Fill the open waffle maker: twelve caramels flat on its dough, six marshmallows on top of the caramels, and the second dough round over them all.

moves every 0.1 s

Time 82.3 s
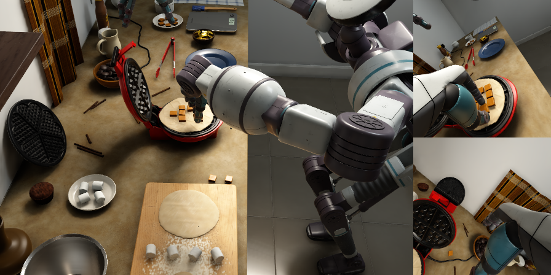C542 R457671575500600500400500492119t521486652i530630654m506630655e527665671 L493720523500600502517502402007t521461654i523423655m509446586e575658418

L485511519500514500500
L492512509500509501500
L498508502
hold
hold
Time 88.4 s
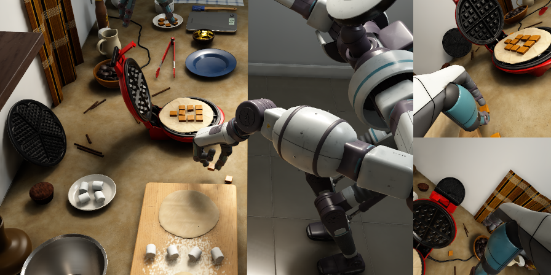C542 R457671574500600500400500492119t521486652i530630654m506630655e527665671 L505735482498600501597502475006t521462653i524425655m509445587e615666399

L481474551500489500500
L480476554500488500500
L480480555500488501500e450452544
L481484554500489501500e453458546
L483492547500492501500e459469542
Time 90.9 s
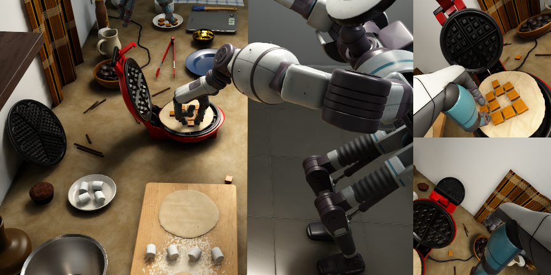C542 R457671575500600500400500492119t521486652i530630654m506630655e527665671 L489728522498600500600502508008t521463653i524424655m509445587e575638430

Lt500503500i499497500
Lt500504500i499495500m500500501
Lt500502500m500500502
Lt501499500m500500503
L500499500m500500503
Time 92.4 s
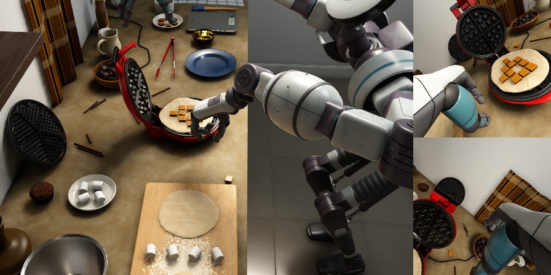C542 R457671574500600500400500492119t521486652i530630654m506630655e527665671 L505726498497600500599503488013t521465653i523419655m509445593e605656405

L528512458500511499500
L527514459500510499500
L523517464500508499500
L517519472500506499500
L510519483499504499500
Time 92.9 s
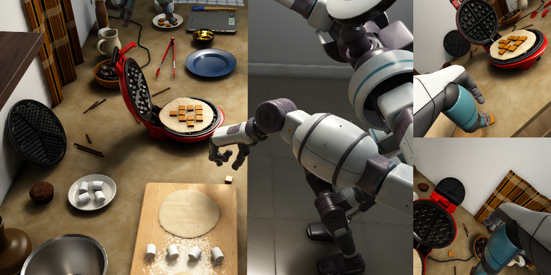C542 R457671574500600500400500492119t521486652i530630654m506630655e527665671 L517733479497600502596503472013t521465653i523419655m509445593e629683393

L504516493
L501509499499501500500
L500503500
hold
hold
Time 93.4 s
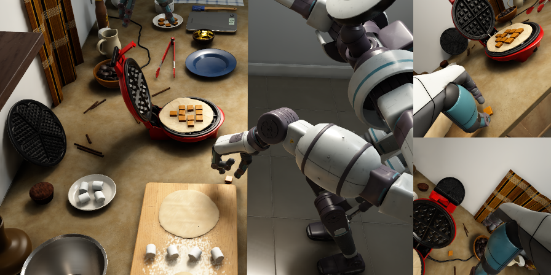C542 R457671575500600500400500492119t521486652i530630654m506630655e527665671 L518738477497600501595503470013t521465653i523419655m509445593e631687393

L500506500500501499500
L500512501500502499500
L500514501500502500500
L501511500t500498500i500503500
L501506500t500495500i501507500
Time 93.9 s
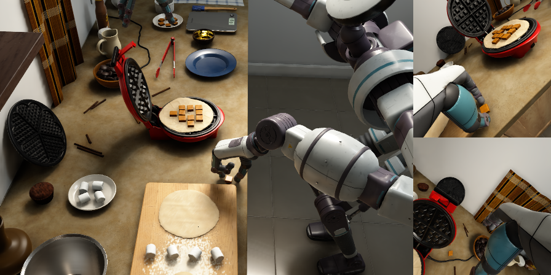C542 R457671575500600500400500492119t521486652i530630654m506630655e527665671 L519742477498600500595502468012t521465653i523419655m509445593e631688393

L500503500t500495500
Lt500495500i501507500
Lt500499499i500503499
Lt500497499i500504499m500500498
Lm500500496
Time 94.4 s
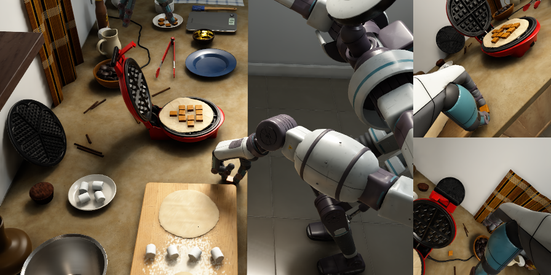C542 R457671575500600500400500492119t521486652i530630654m506630655e527665671 L519743477498600501595502468007t521462653i524426655m509445592e631688393

Lt501496499
L500501500m500500496
L500502500
hold
hold
L500497500
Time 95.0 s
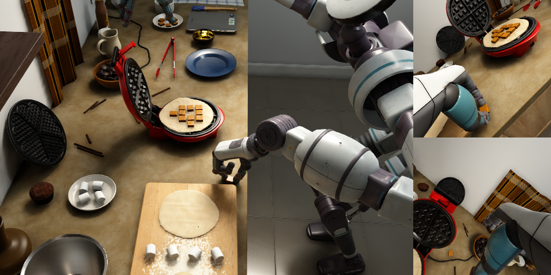C542 R457671575500600500400500492119t521486652i530630654m506630655e527665671 L519743477498600501595502468006t521462653i524426655m509445587e631689393

L500491501500501500500
L498482508500505500500
L495476517500510500500e486480503
L492474529500516500500
L489477538500521500500
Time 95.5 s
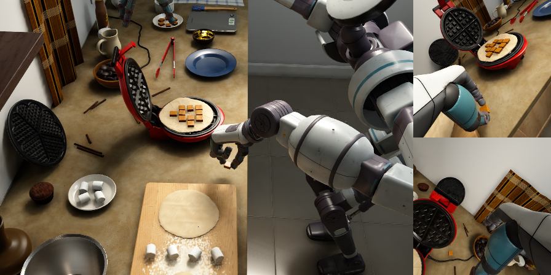C542 R457671574500600500400500492119t521486652i530630654m506630655e527665671 L516733486498600501588502452006t522462653i524426655m509445587e626681394

L487480543500525500500
L487483544501528499500
L487484544501529499500e456469518
L487485545501530500500
L487487546501530500500
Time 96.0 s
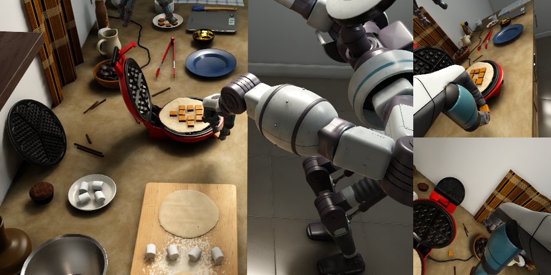C542 R457671575500600500400500492119t521486652i530630654m506630655e527665671 L511725506499600501559501419006t522462653i524426655m509445587e604661403

L487488546501530500500
L487491547501528500500
L487494546501526500500
L488499542501522500500
L490504536501518499500
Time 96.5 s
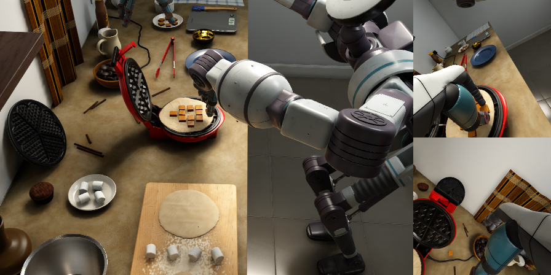C542 R457671575500600500400500492119t521486652i530630654m506630655e527665671 L504721531499600502511502401006t522462653i524426655m509445587e578655417

L494509524500512500500
L497511512500506500500
L500507503501502500500
L501503500
hold
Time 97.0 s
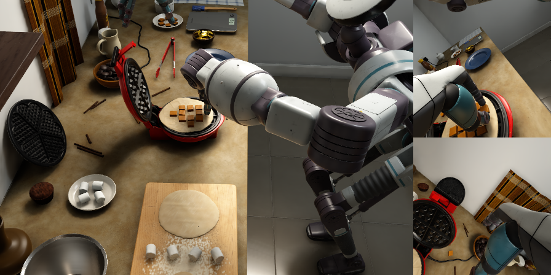C542 R457671574500600500400500492119t521486652i530630654m506630655e527665671 L503724536500600502503502400006t522462653i524426655m509445587e570657422

hold
hold
Ri499500500m500492500
Ri496500500m500468494
Ri493500499m501438471
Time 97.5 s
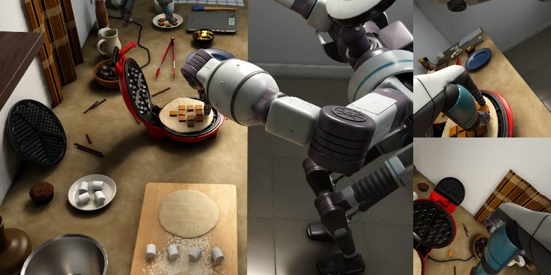C542 R457671575500600500400500492113t521486652i528629654m506610652e527665671 L503725536500600503503502400006t522462653i524426655m509445587e570657422

Ri493500499m502435445
Rm502459451
Rm502485471
Rm501497491
Rm501499493 Li501504499
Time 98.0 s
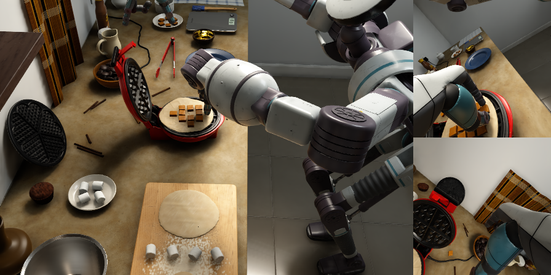C542 R457671575500600500400500492085t521486652i522629653m508555598e527665671 L503725536500600502503502400006t522462653i524426655m509445587e570657422

hold
hold
hold
hold
R500502504t500503501i500490502 L500505500500499500500
R500504510t500506501i500487502 L500509500500497500500
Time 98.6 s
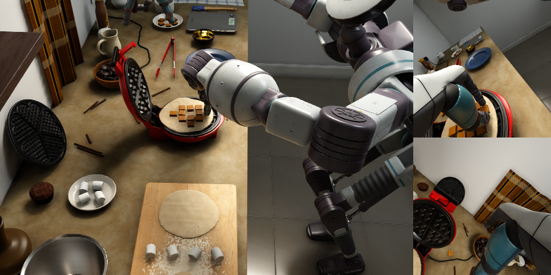C542 R457671575500600500400500492082t521487652i522624654m509555593e527665672 L503726536500600503504502400006t522462653i524426655m509445587e570657422

R500508521500501500500t500509501i500485501 L500510500
R501511530t500511500i500488500 L500506500t500497500i500503499
R501515541500502500500t500511500i500489500 Lt500499500i500501500
R501518548500502500500t500511500i500489500e520514536 Lt500501500i500499500
R501519551500503500500t500511500i500489500e524515539 L500500501
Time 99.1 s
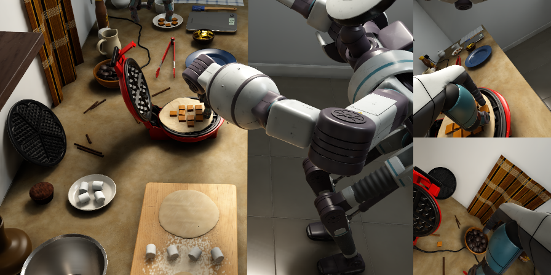C542 R457679594500600500400500495055t522504653i522604654m509555593e534671685 L503728536500600503506503400007t521463653i524425656m509445587e570658422

R501519551500503500500t500511500i500489500e524515536 Lt500501500i500499500
R501520551500503499500t500511500i500489500e525517535 Lt500501500i500499500
R501520551500503499500t499511500i500489500e526516533 Lt500503500i499497500
R501520551500503500500t500511500i501489500e527515531 L500495500t500504500i499496500
R501520551500503500500t500510500i500494500 L500489498t500501500i500498500m500500502
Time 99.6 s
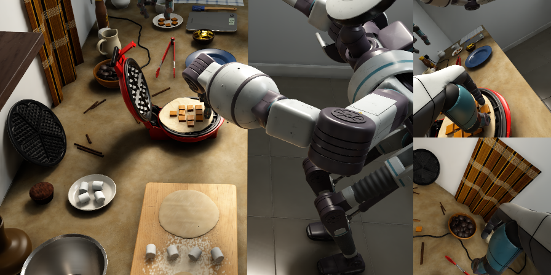C542 R458689621500600500400500500030t521520653i522588655m509555593e547679703 L503727536500600503506503400012t521466653i523422655m509445587e570658422

R502519551500503500500t500510500i500496500 L497484490500497500500t500503500i499496500m500500503
R502518551500504500500t500510500i500497500 L494483479500494500500t500503500i499495499
R501519550500504500500t500501500e529512524 L490487463499490500500t500503500m500500503
R501519550500503500500t501512498i502484497m500500497e530510523 L487492450499486500500t500501500
R501520550501503500500t500501500i500499500m499500500e530510521 L485497442500483500500t500499500i500499500m500500502
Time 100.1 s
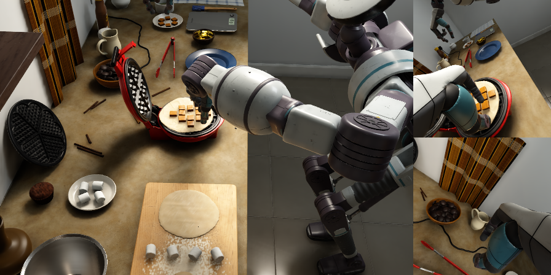C542 R458699647500600500400500506014t522532653i524578653m509555592e562687716 L498720519500600502522502402017t521468653i523417655m509445591e579657416

R502520551501504500500t500503500e529511519 L484500440500481500500
R501519551500504500500t501509499i501495499m500500499e529510518 L483501439499479500500m500500501
R501520552500503500500t500500501i500503501m500500501e528509516 L483502439499477500500
R501520551500503500500e527509514 L484502439499476500500
R502519551500503500500t499495501i499507501e526508513 L483502438499476500500
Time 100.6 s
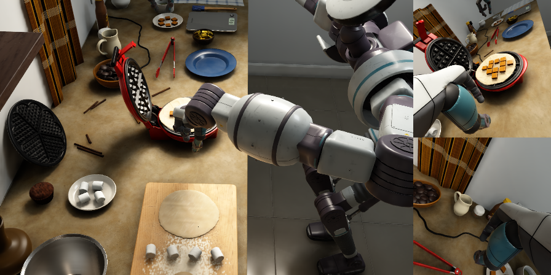C542 R459709673500600500401500512014t522534653i523582655m508555593e577692725 L489721488499600502558502418016t521467653i523416655m509445592e597662405

R501519550500503500500e526506512 L483502438499476500500
R501520551500503500500 L483503438499475500500
R501519551501503500500 L483501439498475500500e519507492
R502520550501503500500 L483502439498475500500
R501517544 L483503439498475500500
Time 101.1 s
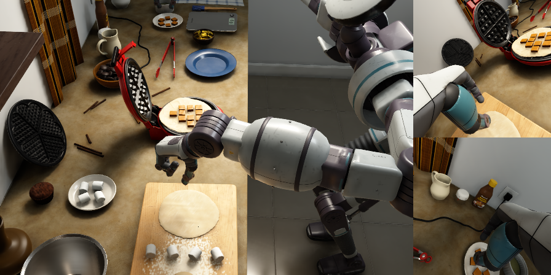C542 R460719699501600500401500517016t521533653i523583655m508555593e589695730 L481723456500600501587501451016t521467653i523416655m509445592e607667400

R501514537500502501500 L483503438499476500500
R501511526 L483503438499477500500
R500509516 L483503438499479500500
L483504440498481500500
R500502502 L484507444498483500500
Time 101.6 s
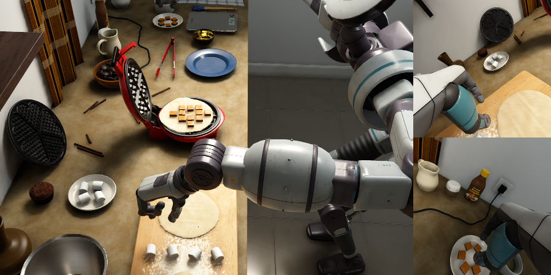C542 R460723709500600500402500518016t521533653i523583655m508555593e593697732 L473724427500600501599500483016t521467653i523416655m509445592e610668399

R500500500 L486510453499486500500
L489512463499489500500e493503501
L492512477498493500500
L496511489498496501500
L498507497
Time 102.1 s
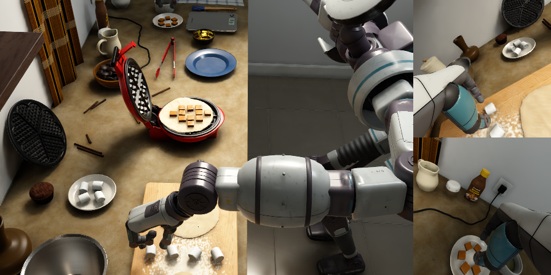C542 R460723709500600500402500518016t521533653i523583655m508555593e593697732 L468730411500600500600500501016t521467653i523416655m509445592e608669400

hold
L500500500500500500500
L500500500
hold
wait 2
R504500500500503500500
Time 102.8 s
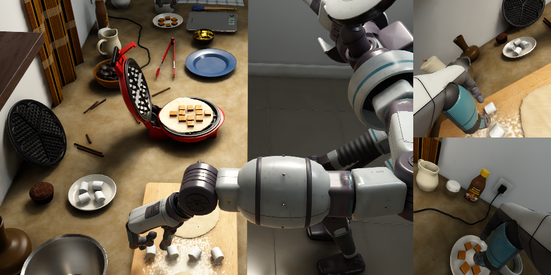C542 R460723709500600500402500518016t521533653i523583655m508555593e593697732 L468731410500600500600500501016t521467653i523416655m509445592e608669400

R507501500500507500500
R512507501500513500500
R515514501500518500500
R516518501500520500500
R515518501500519499500
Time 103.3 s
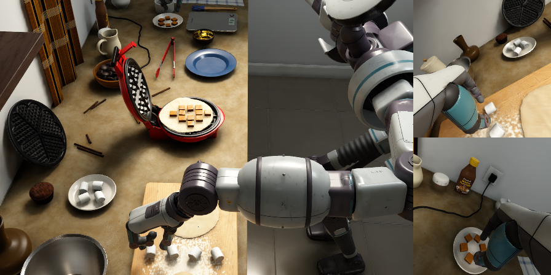C542 R466728709499600500409499541016t521533653i523583655m508555593e598697733 L468731410500600500600500501016t521467653i523416655m509445592e608669400

R511517501500515499500
R506515500500510500500
R502510500
hold
hold
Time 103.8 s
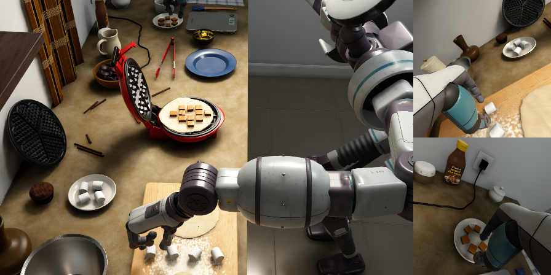C542 R469734710500600500416500555016t521533653i523583655m508555593e599698734 L468731410500600500600500501016t521467653i523416655m509445592e608669400

hold
R502502496497500495500
R505505493494501490500
R506506491492501487500
R506506493492500488500e487496497
